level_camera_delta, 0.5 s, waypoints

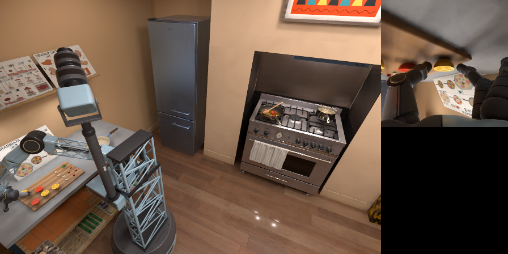R -1263 1245 906, -10 74 66, -99 -3 -12, 60, tips 0 -43 176, 30 125 157, 0 40 178, -30 125 157. Base. Camera 1288, 0 57 82, 100 0 0

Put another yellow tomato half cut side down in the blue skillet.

R500500499500500500475t500514500i500500500m500487500r500500500 B500500500
